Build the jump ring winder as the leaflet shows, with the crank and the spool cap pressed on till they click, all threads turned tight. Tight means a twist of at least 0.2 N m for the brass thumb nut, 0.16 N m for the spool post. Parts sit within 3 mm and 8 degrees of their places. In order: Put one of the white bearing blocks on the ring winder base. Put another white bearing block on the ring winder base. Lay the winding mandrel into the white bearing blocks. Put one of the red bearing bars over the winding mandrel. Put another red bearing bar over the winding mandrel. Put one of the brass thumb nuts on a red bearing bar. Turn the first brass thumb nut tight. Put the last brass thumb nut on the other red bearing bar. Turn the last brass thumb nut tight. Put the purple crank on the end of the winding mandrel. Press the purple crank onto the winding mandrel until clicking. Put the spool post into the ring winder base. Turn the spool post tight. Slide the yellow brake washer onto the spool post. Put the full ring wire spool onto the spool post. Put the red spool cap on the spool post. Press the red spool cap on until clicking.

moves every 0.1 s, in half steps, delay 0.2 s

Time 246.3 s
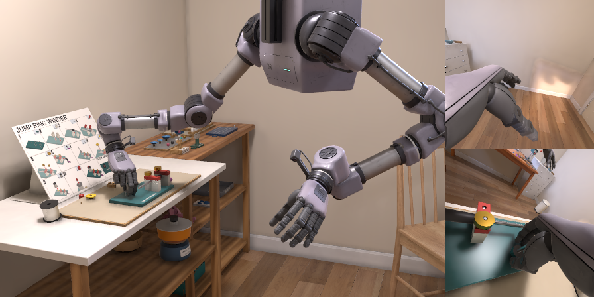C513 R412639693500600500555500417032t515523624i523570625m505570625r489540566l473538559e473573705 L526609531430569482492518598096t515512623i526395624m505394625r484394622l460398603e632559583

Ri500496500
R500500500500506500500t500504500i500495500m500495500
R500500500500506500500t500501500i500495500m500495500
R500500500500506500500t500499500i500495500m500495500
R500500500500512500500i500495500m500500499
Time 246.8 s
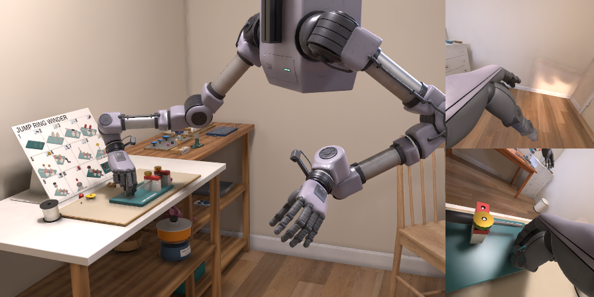C513 R412639693500600500553500415023t515527624i522565625m505565625r489540566l473538559e473574706 L526609531430569482492518598096t515512623i526395624m505394625r484394622l460398603e632559583

R500500500500526500500t500505499i500498499m500498499
R499502502502562501500t501516496i500494497m500493497r500500498l500500498
R499502502502598501500t502524493i499490496m500489496r500500497
R502500501499618502500t503522493i499488496l500500497
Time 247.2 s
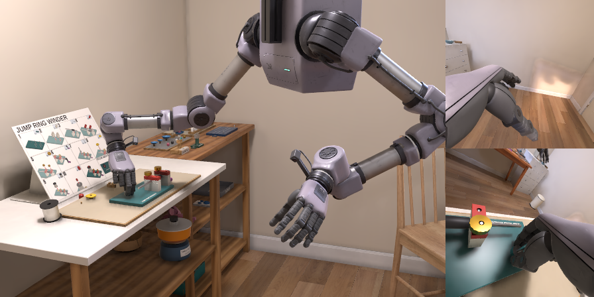C513 R412639692500600500544500410021t515527624i522562626m505563625r489540566l473538559e476575708 L526608531430569482492518598096t515512623i526395624m505394625r484394622l460398603e632559583

R501500498497620501500t504523492i499486495m500489495r500500497
R501500498499620502500r500500497l500500498
R501500498499624502500l500500498
R501500498499622502500r500501497l500500498
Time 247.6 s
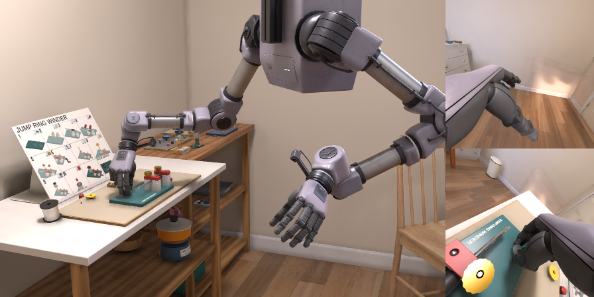C513 R412639693501600501471501404017t514530624i522563625m505561625r489540562l473538556e495580723 L526609531430569482492517598096t515512623i526395624m505394625r484394622l460398603e632559583

R501500498499622502500
R501500498501624503500r500501497l500501498
R499500497502624501500
R498500499502620501500
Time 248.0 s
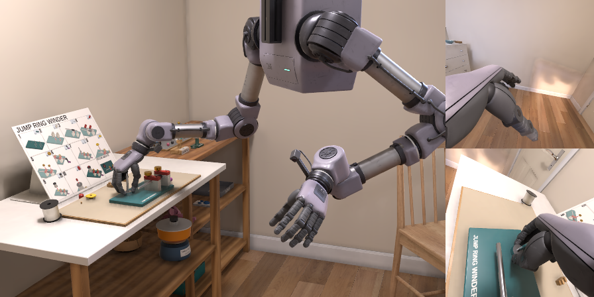C513 R411639692501600499409501460017t514530624i522562625m505561625r488541559l473538554e512588718 L526609531430569482492518598096t515512623i526395624m505394625r484394622l460398603e632559583

R500500500503622499500t505522492r500501499l500501498
R500500500503622499500
R498500499503622499500
R498500499503622499500
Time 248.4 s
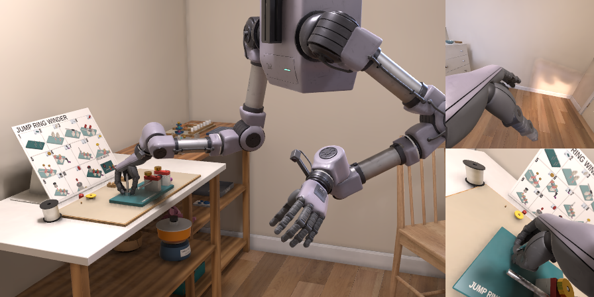C513 R411639693500600498410501543017t514530624i522563625m505561625r488541557l473539552e514593696 L526609531430569482492518598096t515512623i526395624m505394625r484394622l460398603e632559583

R498500499503624499500
R500500500501622498500
R500500500501622498500
R500500500502620497500
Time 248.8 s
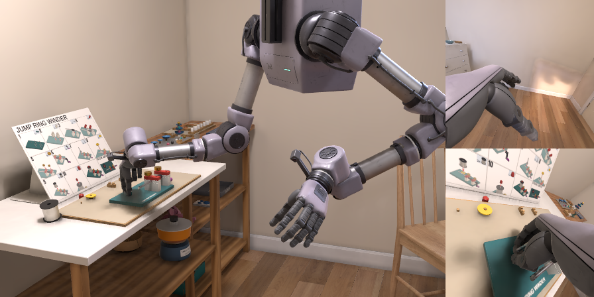C513 R411640693499600499475501597017t515530624i522562625m505561624r488542556l472539551e499590681 L526609531430569482492518598096t515512623i526395624m505394625r484394622l460398603e632559583

R500498500502614497500
R500498500501574498500
R500498500499532497500
hold
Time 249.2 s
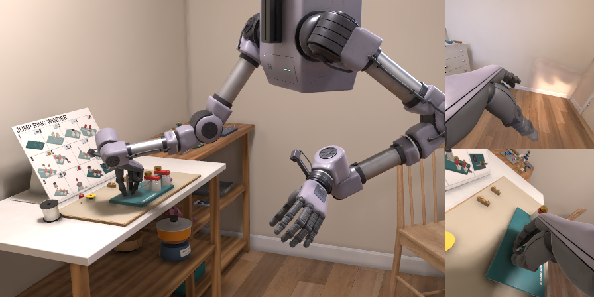C513 R411640693499600500555500584017t514530624i522562625m505561624r488542556l472539551e478579676 L526608531430569482492518598096t515512623i526395624m505394625r484394622l460398603e632559583

Rt504520494i499489497m500492497r500501499l500501500
R500498500500500500500t503515496i499492498m500494498
R500500500500498500500t501505499i500497499m500498499r500500501
R500500500500496500500t499500500i500500499m500500499r500499501l500499500
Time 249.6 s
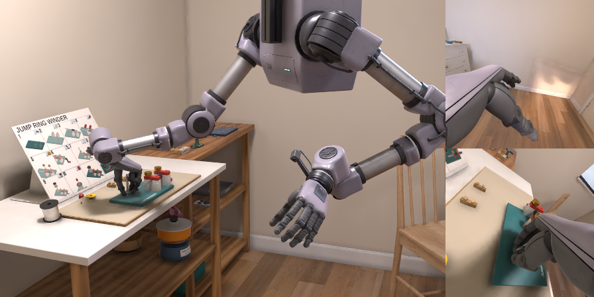C513 R411639693500600500566500575017t515530624i522563625m505561625r488543556l472540551e474577676 L526608531430569482492518598096t515512623i526395624m505394625r484394622l460398603e632559583

R500500500500490500500t500499500
R500500500500478500500i500501500m500501500
R498498499500440500500t500499499m500501500
R498496499500402500500t500498499i500503500m500503500
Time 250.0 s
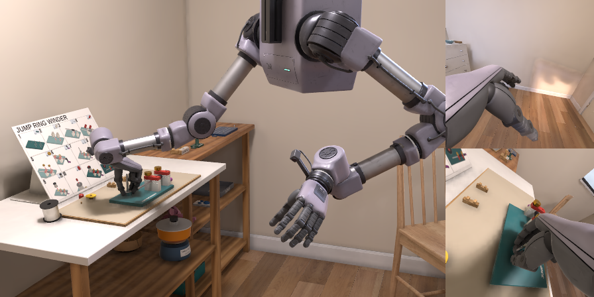C513 R411639693500600500562500579021t515527624i522564625m505562624r488542556l472539551e475577676 L526609531430569482492518598096t515512623i526395624m505394625r484394622l460398603e632559583

R501498498500382500500t500496500i500505500m500507500r500499503l500499502
R501500498502376501500m500507500r500499505l500499504
R500500500502378501500m500504501r500498506l500498505
R500500500500378500500r500499506l500499505
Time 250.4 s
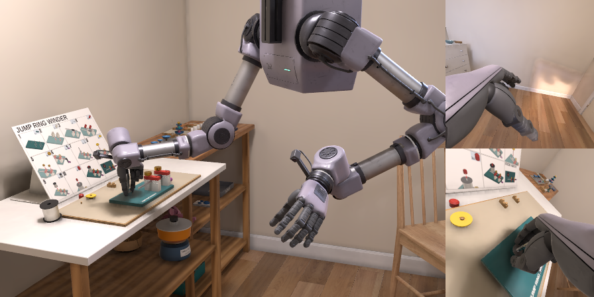C513 R411639692501600499498501600028t515525624i522568625m505568625r488541558l473539552e490586677 L526609531430569482492518598096t515512623i526395624m505394625r484394622l460398603e632559583

R500500500499376502500l500500504
R500500500499380502500r500500503l500500503
R501500498499378502500
R500500500497378501500
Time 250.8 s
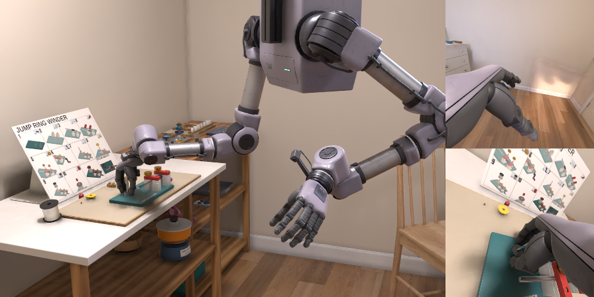C513 R411639692501600500422500563031t515523624i523570625m505570626r489540565l473538558e509593688 L526609531430569482492517598096t515512623i526395624m505394625r484394622l460398603e632559583

R502500501497378501500
R502500501497376501500
R500500500498376499500
R500500500497378498500
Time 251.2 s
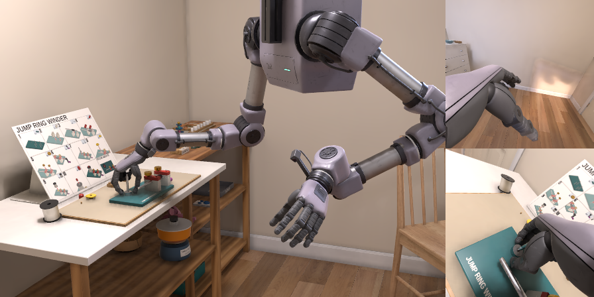C513 R412639692500600501402500481032t515523624i523570625m505570626r489540566l473537559e515591709 L526609531430569482492517598096t515512623i526395624m505394625r484394622l460398603e632559583

R500498500497376498500
R499496502497378498500
R499496502497376498500
R500498500498374496500
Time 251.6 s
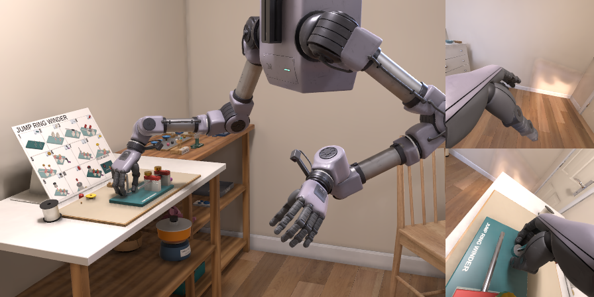C513 R412639692499600502450501413032t515523624i523570625m505570626r489540566l473537559e504583724 L526609531430569482492517598096t515512623i526395624m505394625r484394622l460398603e632559583

R500500500498378496500
R499500497498386496500
R500498496498426496500
R502498497500468496500
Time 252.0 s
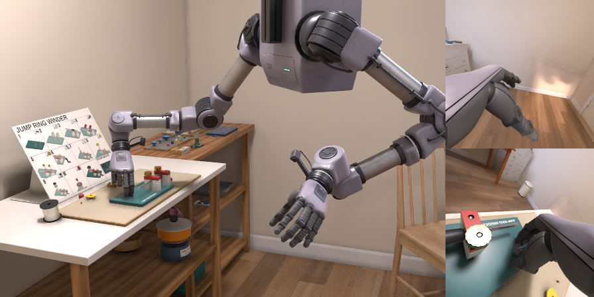C513 R412640693498600500535501406032t515523624i523570625m505570626r489540566l473537559e481577714 L526608531430569482492518598096t515512623i526395624m505394625r484394622l460398603e632559583

hold
hold
R500498500501504498500t500501500i500499500m500498499
R502500501t500504500i500496500m500494499
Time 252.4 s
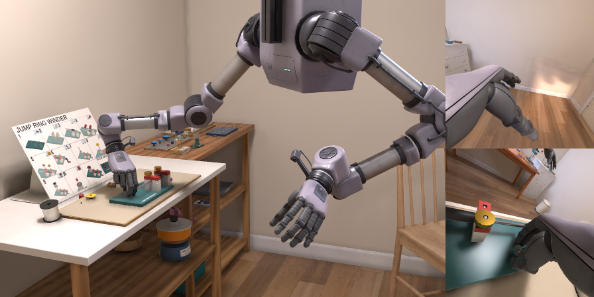C513 R412640693500600500556500417032t515523624i523570625m505570626r489540566l473537559e472573705 L526609531430569482492518598096t515512623i526395624m505394625r484394622l460398603e632559583

R502500504500506500500m500495500
Rt500504500i500496500m500496500
R499500502500506500500t500503500i500496500m500496500
R498500499500506500500t500503500i500496500m500495500
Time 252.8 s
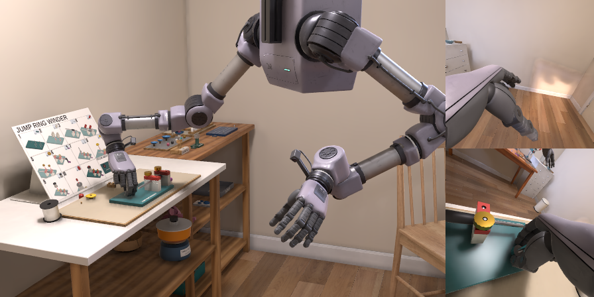C513 R412639693500600500553500415024t515527624i522566625m505565625r489540566l473537559e473574705 L526609531430569482492518598096t515512623i526395624m505394625r484394622l460398603e632559583

R500500500500512500500t500499500i500496500m500501500
R500500500500526500500i500496500m500501500
R500502500500562500500i500498500
R500502500499598502500t501510498i500496499m500493498r500500499
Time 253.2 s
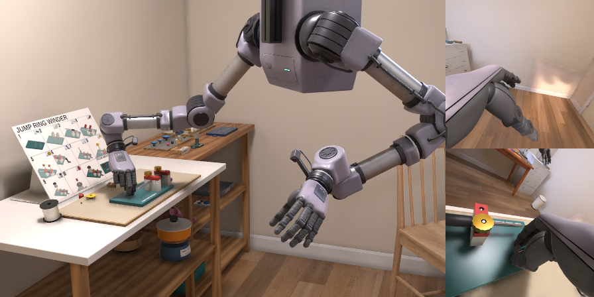C513 R412639693500600500547500412021t515528624i522562625m505564626r489540566l473537559e474574707 L526608531430569482492518598096t515512623i526395624m505394625r484394622l460398603e632559583

R502500501499616502500t502519495i499492497m500489496r500500497l500500498
R500500500499620502500t503525491i499488495m500486494
R498500499499622502500t503523492i499488495m500486494r500500497l500500497
R499500502499622502500m500486494r500500497
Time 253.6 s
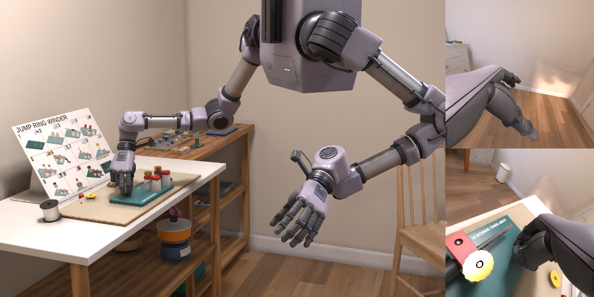C513 R412640693501600501481501402017t515530624i522562625m505564626r489540564l473537558e490579720 L526609531430569482492517598096t515512623i526395624m505394625r484394622l460398603e632559583

R497500501499624502500t502522492l500500498
R499500502501624503500r500500497l500500498
R498498503502622504500l500500498
R498500503503622502500r500501497l500501498
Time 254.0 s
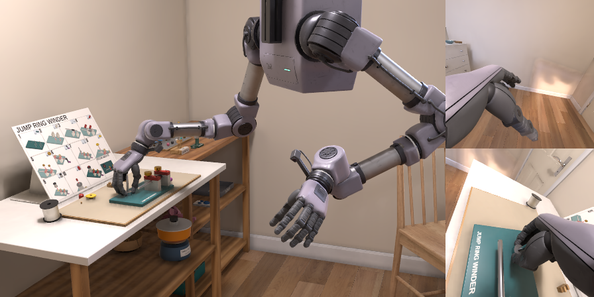C513 R412640692501600499413501450017t515531624i522561625m505564625r489540561l473537555e509585722 L526608531430569482492518598096t515512623i526395624m505394625r484394622l460398603e632559583

R498500503503624499500
R500500504503622499500
R500500504503622499500r500501499l500501498
R502500504503622499500
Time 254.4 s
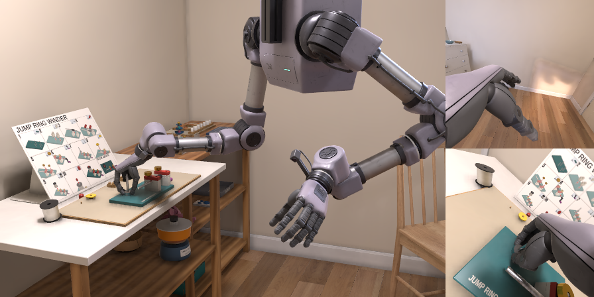C513 R411640692501600499406501533017t515531624i522562625m505564625r488541557l473538553e515593701 L526608531430569482492518598096t515512623i526395624m505394625r484394622l460398603e632559583

R502498504503622499500
R502500504503620499500t501522492r500501499l500501499
R502500504501624498500
R502500504501620498500
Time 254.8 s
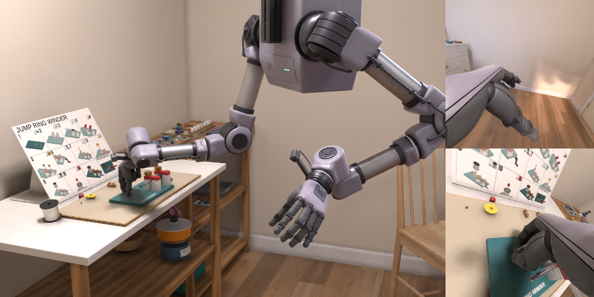C513 R411640692500600499465501594017t516531624i522562625m505563625r488542557l472539551e504592683 L525608531430569482492518598096t515512623i526395624m505394625r484394622l460398603e632559583

R505498503501622498500
R505498503501612498500
R503498502501574498500
hold
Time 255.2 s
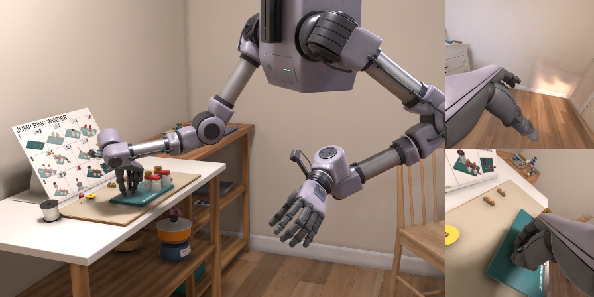C513 R411640693500600500548500588017t516531624i522561625m505563625r488543556l472540551e482582677 L525608531430569482492518598096t515512623i526395624m505394625r484394622l460398603e632559583

R504498500
hold
hold
R502500501500500500500
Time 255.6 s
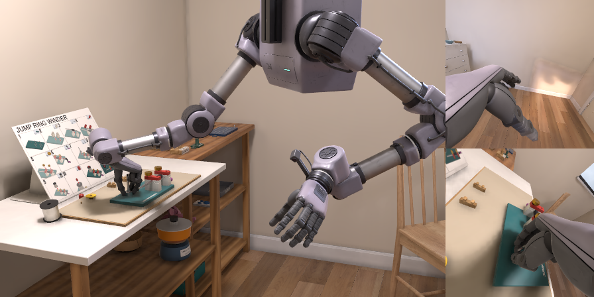C513 R411640693500600500566500575017t515530624i522561625m505563625r488543556l472540551e474577676 L525608531430569482492518598096t515512623i526395624m505394625r484394622l460398603e632559583

hold
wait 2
R502500501500496500500t501520493i499491497m500489495
R502498501500492500500t500509498i500496499m500495498
R500498500500488500500t500499500i500501500m500501500
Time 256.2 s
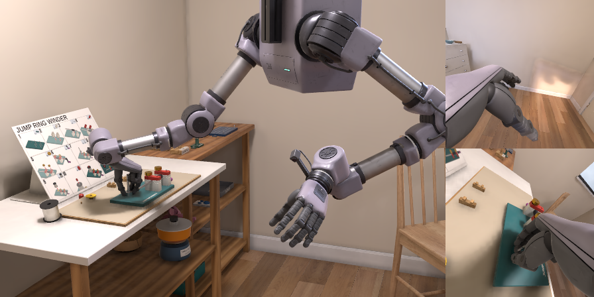C513 R411640693500600500567500574017t515530624i522561625m505563625r488543556l472540551e474576676 L525608531430569482492518598096t515512623i526395624m505394625r484394622l460398603e632559583

R500500500500476500500
R500498500499438502500i500501500m500501500
R500498500499400502500t500500499i500501500m500501500
R503498499500382500500t500498500i500502500m500502500
